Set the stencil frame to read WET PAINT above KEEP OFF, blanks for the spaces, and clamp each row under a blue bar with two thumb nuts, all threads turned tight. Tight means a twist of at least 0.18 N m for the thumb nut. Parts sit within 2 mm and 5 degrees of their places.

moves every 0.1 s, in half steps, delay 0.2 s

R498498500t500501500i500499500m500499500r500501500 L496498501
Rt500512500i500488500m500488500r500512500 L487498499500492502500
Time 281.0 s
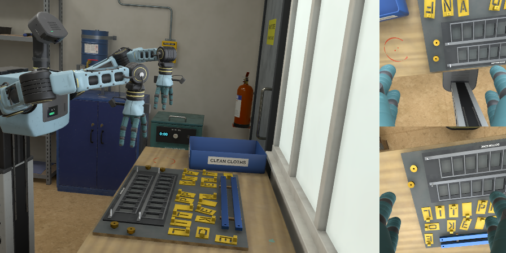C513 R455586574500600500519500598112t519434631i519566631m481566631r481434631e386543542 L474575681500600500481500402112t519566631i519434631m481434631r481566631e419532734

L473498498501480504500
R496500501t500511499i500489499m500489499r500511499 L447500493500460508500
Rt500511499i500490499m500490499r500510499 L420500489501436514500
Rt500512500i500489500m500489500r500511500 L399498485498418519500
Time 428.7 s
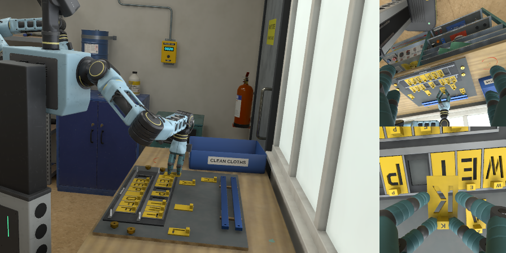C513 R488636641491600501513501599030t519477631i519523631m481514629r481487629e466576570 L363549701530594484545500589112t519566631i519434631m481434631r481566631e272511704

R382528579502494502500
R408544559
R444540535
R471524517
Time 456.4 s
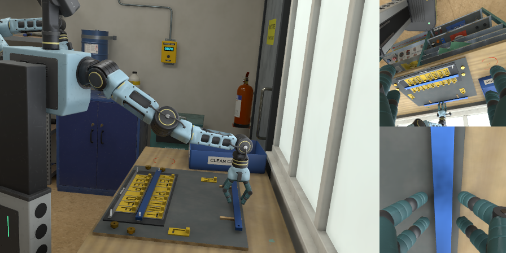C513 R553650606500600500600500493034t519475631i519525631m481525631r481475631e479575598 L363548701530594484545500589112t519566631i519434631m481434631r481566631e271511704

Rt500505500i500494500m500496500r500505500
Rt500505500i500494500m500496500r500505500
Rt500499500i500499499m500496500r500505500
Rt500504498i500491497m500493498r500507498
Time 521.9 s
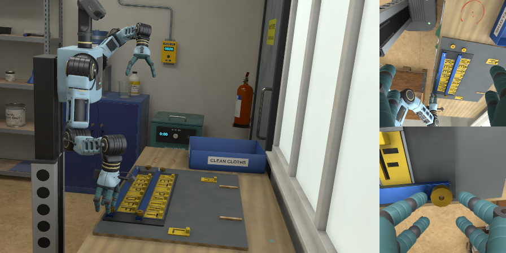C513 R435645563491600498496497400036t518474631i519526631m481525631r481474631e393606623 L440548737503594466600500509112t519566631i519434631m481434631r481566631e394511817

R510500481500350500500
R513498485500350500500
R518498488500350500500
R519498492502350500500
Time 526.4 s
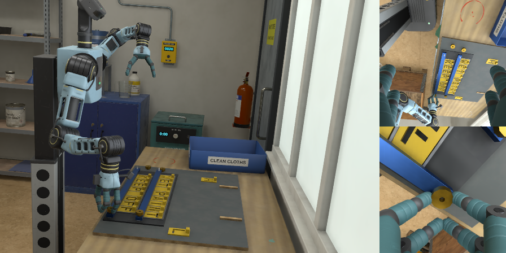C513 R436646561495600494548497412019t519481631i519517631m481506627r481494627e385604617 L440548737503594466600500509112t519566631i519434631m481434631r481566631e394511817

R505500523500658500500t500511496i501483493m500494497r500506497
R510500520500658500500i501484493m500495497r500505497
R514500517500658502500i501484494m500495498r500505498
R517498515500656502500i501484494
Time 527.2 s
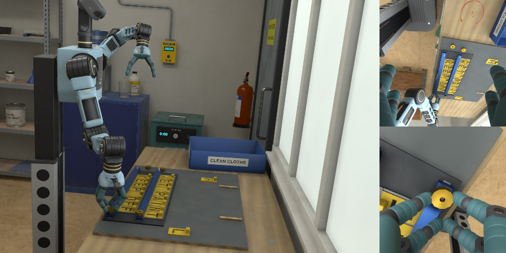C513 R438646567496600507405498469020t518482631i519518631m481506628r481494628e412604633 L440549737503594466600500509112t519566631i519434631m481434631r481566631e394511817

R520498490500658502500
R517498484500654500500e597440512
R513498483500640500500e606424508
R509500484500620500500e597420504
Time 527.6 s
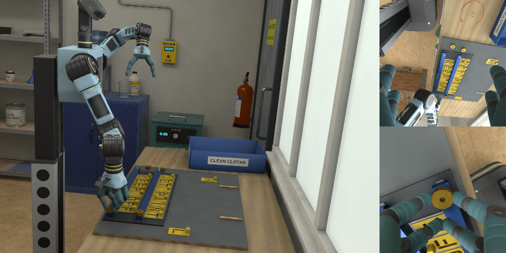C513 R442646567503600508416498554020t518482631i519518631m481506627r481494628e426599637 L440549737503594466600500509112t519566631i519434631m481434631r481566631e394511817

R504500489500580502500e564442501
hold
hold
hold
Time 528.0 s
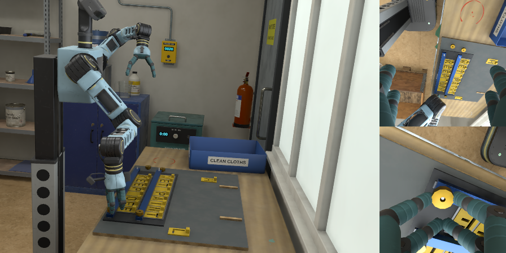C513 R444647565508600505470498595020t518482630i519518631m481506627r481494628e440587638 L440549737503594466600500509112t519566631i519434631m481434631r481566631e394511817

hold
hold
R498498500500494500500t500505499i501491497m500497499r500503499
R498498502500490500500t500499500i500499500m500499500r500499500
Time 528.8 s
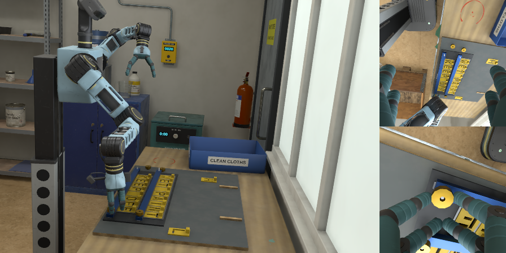C513 R444646565507600504473498596024t518480631i519520631m481507628r481492628e442586638 L440549737503594466600500509112t519566631i519434631m481434631r481566631e394511817

R492496510500414500500t500497500i500504500m500513502r500487502
R488494513500384500500i500501500m500509502r500491502
R485496514500364500500
R481498514500356500500e441546500
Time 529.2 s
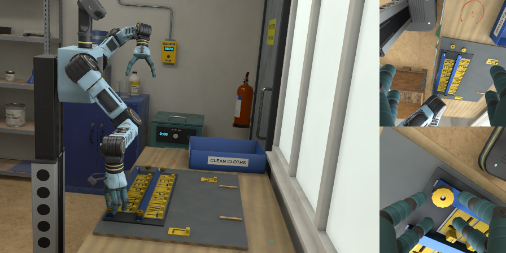C513 R444646566505600506444498583037t518473631i519526631m481522630r481478630e440588638 L440549737503594466600500509112t519566631i519434631m481434631r481566631e394511817

R478500511500352500500m500502500e434548498
R475500505502350500500r500499500e429546493
R476500501502350500500e428542489
R476500495502350500500e425538483
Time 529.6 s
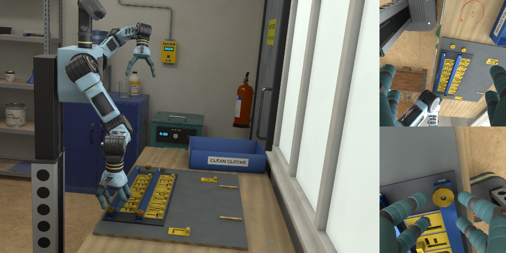C513 R441646568499600507402497518036t518474631i519526631m481525631r481475631e431595639 L440549737503594466600500509112t519566631i519434631m481434631r481566631e394511817

R478500491502350498500
R479500486502350500500
R482500483502350500500
R486500483500352500500
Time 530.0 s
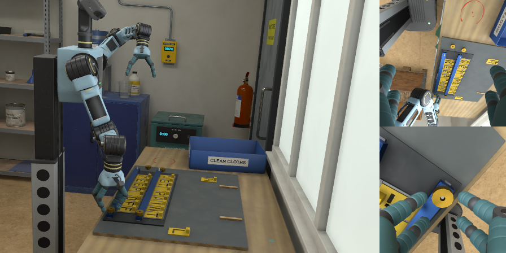C513 R437646567493600504421497438036t518474631i519526631m481526631r481474631e419602636 L440548737503594466600500509112t519566631i519434631m481434631r481566631e394511817

R490500480500352498500
R495500478502352500500
R499500478502350500500
R506500478502350500500
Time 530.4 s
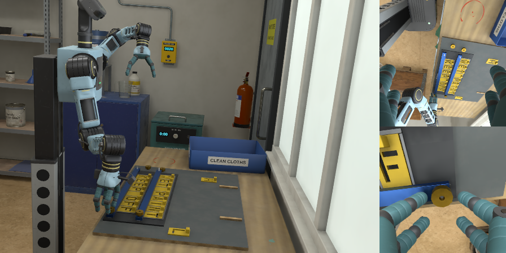C513 R435646563492600498493497400036t518474631i519526631m481526631r481474631e406605632 L440549737503594466600500509112t519566631i519434631m481434631r481566631e394511817

R508500482502350500500
R513498483500350498500
R516498488500350498500
R518498490500352498500
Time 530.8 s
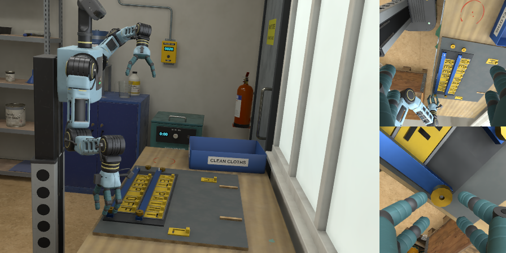C513 R436646560495600493569498428036t518474631i519526631m481526631r481474631e394606624 L440548737503594466600500509112t519566631i519434631m481434631r481566631e394511817

R520500496502352500500
R520500500502352500500
R521500504502350500500
R521498510500350498500
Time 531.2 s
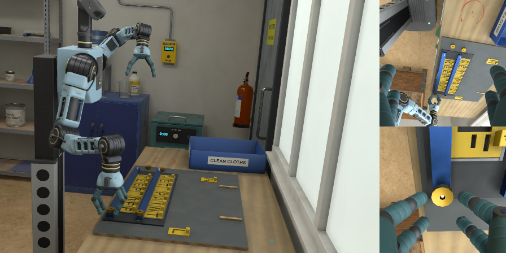C513 R440646558502600492600498503036t518474631i519526631m481526631r481474631e384603615 L440549737503594466600500509112t519566631i519434631m481434631r481566631e394511817

R517498513500350498500
R512498518500350498500e466460448
R509500521502350500500e473460449
R505502522502354500500e477458452
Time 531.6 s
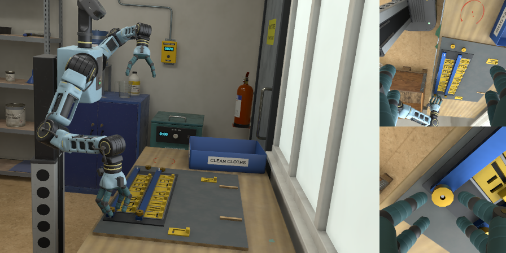C513 R443646560507600496564499576036t518474631i519526631m481526631r481474631e376597605 L440549737503594466600500509112t519566631i519434631m481434631r481566631e394511817

R502502520502366500500e483460457
R497502517500386500500
R497500513500424498500
R497500507500460498500
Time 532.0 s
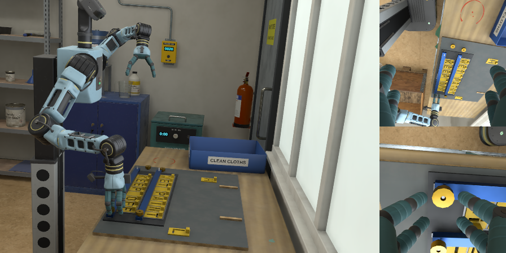C513 R444646563507600503491498600036t518474631i519526631m481526631r481474631e372590597 L440548737503594466600500509112t519566631i519434631m481434631r481566631e394511817

hold
hold
R498498500
hold
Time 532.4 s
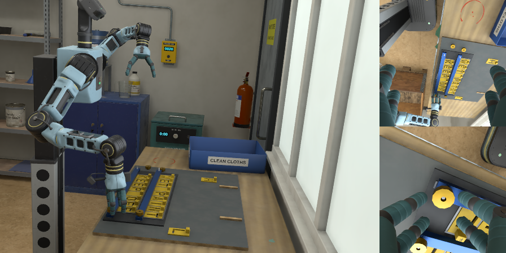C513 R444646565507600504466498594036t518474631i519526631m481526631r481474631e371587594 L440548737503594466600500509112t519566631i519434631m481434631r481566631e394511817

R498498500500502500500t500511500i500489500m500489500r500510500
R498498500500508500500t500505499i500490498m500491498r500509498
R498498500500512500500t500503500i500496500m500497500r500504500
R500498498500512500500t500504500m500496500r500504500
R499498496500522500500t500503501
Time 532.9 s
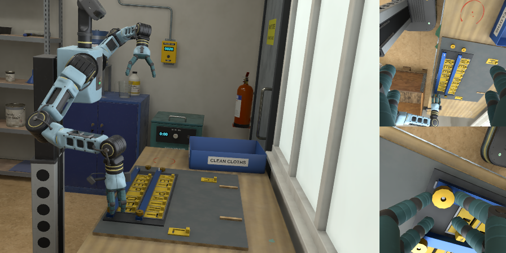C513 R444646565507600504468498595024t518480630i519520631m481519630r481481630e371587594 L440548737503594466600500509112t519566631i519434631m481434631r481566631e394511817

R501500494500542500500t500504501
R500500490500574500500t500507497i500486495m500490496r500511496
R497500484500608500500t500514493i500474488m500479490r500522489
R494500481500632500500t500515492i500472487m500479489r500522488e520542547
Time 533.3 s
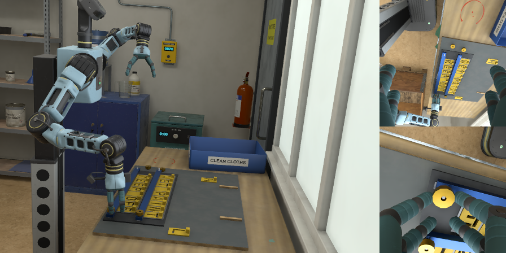C513 R444646564508600503483498599022t518482632i519521632m481516631r481484631e371588595 L440548737503594466600500509112t519566631i519434631m481434631r481566631e394511817

R490498480500646500500t500513494i500476489m500489494r500511494e526546554
R484498481500652500500t500512495i500477490m500492496r500508496e531546559
R481498486500654500500
R477498489500654500500i500476490m500491496r500509496
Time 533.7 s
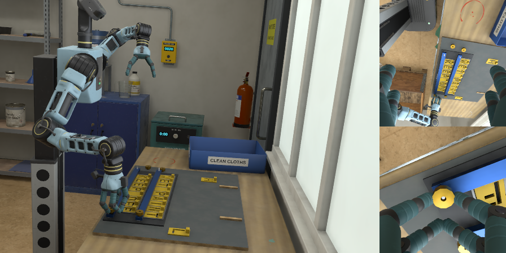C513 R444647560508600498552498585019t518483630i519519631m481506626r481495626e374594601 L440548737503594466600500509112t519566631i519434631m481434631r481566631e394511817

R476498493498654500500
R475498497498656500500
R474498504500656500500
R475498509500654500500
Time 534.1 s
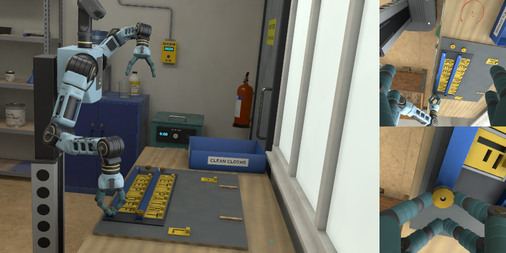C513 R440647558504600493599497516019t518483630i519518631m481506627r481495627e380600611 L440548737503594466600500509112t519566631i519434631m481434631r481566631e394511817

R478498513500654500500e570522561
R481498516500654502500
R486498519500654502500t500514495i500478490
R491498522500654502500
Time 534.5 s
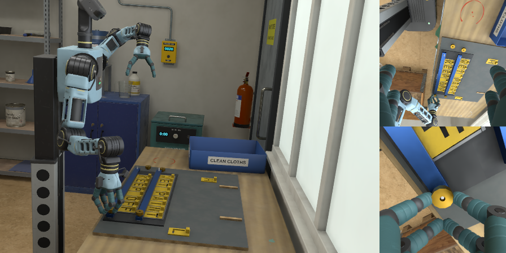C513 R437647560497600492576497435019t518482630i519518631m481506627r481495627e388605621 L440549737503594466600500509112t519566631i519434631m481434631r481566631e394511817

R495498524500654500500
R501498524500656500500
R505498523500656500500
R511498522500654500500
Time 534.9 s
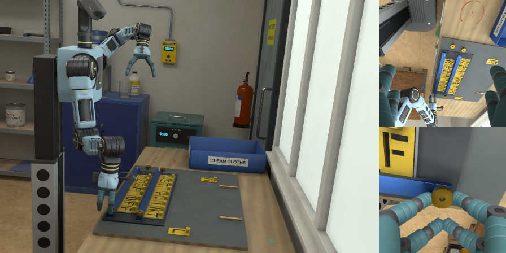C513 R435647563492600498500498400019t518482630i519517630m481506627r481495627e401606629 L440548737503594466600500509112t519566631i519434631m481434631r481566631e394511817

R514498519500654500500i500479491
R519498514500654500500
R521498510500654500500
R524498505500654500500
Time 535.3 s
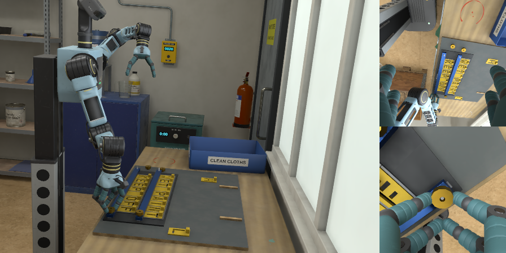C513 R437647567494600505424498435019t518482630i519518630m481506627r481495627e415603636 L440549737503594466600500509112t519566631i519434631m481434631r481566631e394511817

R524498499500654500500e572458509
R523498493500654500500e566456504
R522498489500654500500t501513495m500492496r500508496e564454501
R519498484500654500500e561452499
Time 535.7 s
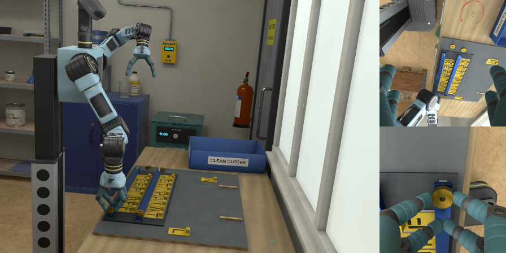C513 R440647568499600508401498516019t518482630i519518631m481506627r481495627e428597639 L440549737503594466600500509112t519566631i519434631m481434631r481566631e394511817

R514498481500654500500e556452496
R509496478500646500500t500513495i499479491e556448494
R506496478500630500500e559438489
R501498484500600500500e553438489
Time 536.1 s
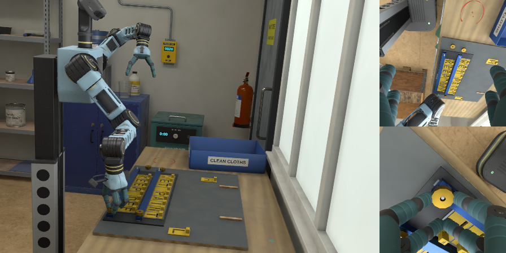C513 R444647566506600506447498585019t519482630i519518631m481506627r481495627e438590638 L440549737503594466600500510112t519566631i519434631m481434631r481566631e394511817

R500498490500560500500e535456492
Re518476496
hold
hold
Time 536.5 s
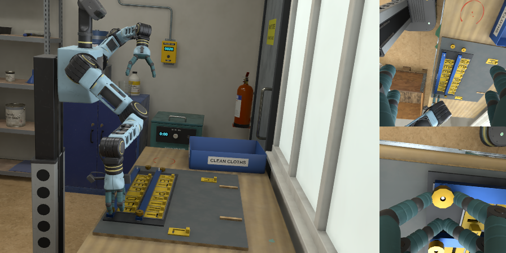C513 R444647563509600503498498600019t519483630i519518631m481506627r481495627e446581637 L440548737503594466600500509112t519566631i519434631m481434631r481566631e394511817

hold
R498498500498494502500t500510497i500484494m500494497r500506497
R498496500498488500500t500503499i500494498m500498499r500502499
R498496500500488500500t500499500i500501500m500501500r500499500
R498498500500488500500t500497500i500503500m500503500r500497500
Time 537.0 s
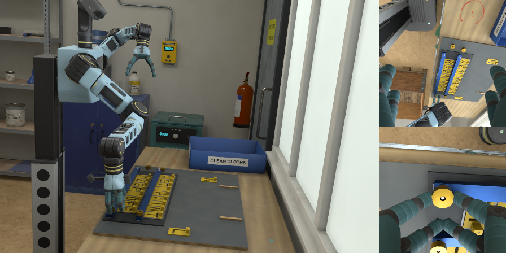C513 R444647563508600502499498600019t519482630i519518631m481506627r481495627e447580637 L440549737503594466600500509112t519566631i519434631m481434631r481566631e394511817

R497498503500474500500t500495500i500504500m500505500r500495500
R495496507500452500500t500492500i500507499m500513502r500486502
R495496513500418500500t500495501i500506500m500514504r500485504
R493494516500390500500i500503500m500512503r500487503
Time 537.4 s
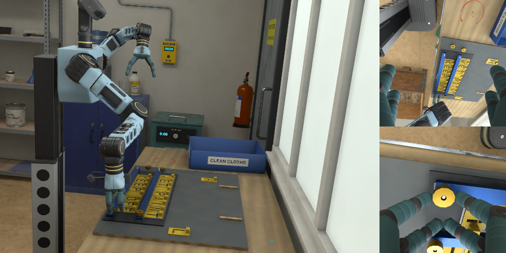C513 R444646563508600503491498600026t519479630i519522631m481509627r481492627e447580637 L440549737503594466600500509112t519566631i519434631m481434631r481566631e394511817

R489496517500372500500m500508502r500492502
R485498516500364500500i500499500
R481500514500360500500e450550507
R480500512500360500500e446550505
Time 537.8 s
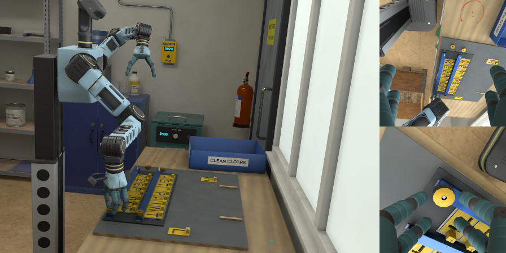C513 R444646565505600506442498581036t519474631i519527631m481523630r481477630e443585638 L440549737503594466600500509112t519566631i519434631m481434631r481566631e394511817

R477500509500360500500r500499500e441548502
R476500503502360500500e440544499
R477500499502360500500e438542495
R478500494502360500500
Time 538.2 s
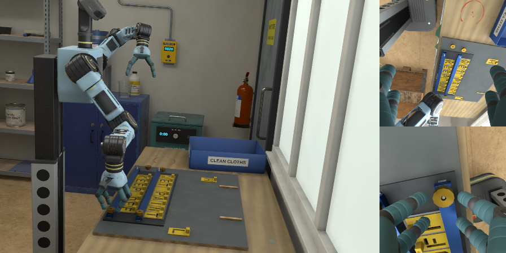C513 R441646567499600507401498516036t519474631i519526631m481525631r481475631e435593639 L440548737503594466600500509112t519566631i519434631m481434631r481566631e394511817

R479500490500360500500
R481500488500362500500
R483502485500362500500
R486502485502364500500
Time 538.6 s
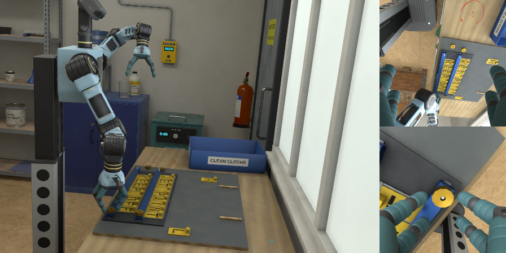C513 R437646567493600505419497442035t519474631i519526631m481525631r481474631e424599638 L440549737503594466600500509112t519566631i519434631m481434631r481566631e394511817

R490504484502374500500
R495504485502392500500
R497504488502428498500
R499502494500462498500
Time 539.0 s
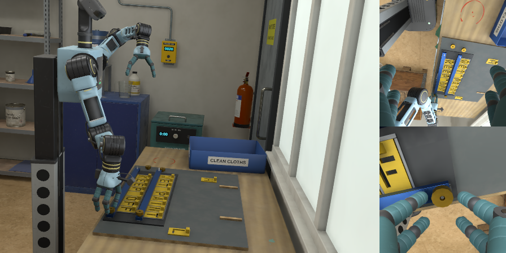C513 R435646564491600499481497402035t519474631i519526631m481525631r481474631e413604635 L440548737503594466600500509112t519566631i519434631m481434631r481566631e394511817

R498500498
hold
hold
hold
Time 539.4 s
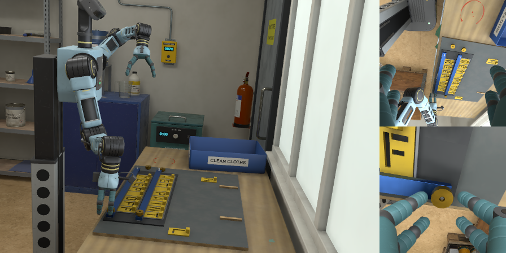C513 R435647563492600497512498401035t519474631i519526631m481525631r481474631e408605633 L440548737503594466600500509112t519566631i519434631m481434631r481566631e394511817

R498500500500506500500t500511500i500488500m500489500r500511500
R498500502500512500500t500506498i500491498m500492498r500508498
R498500502500514500500t500504500i500497500m500497500r500503500
R498498502500516500500m500496500r500504500
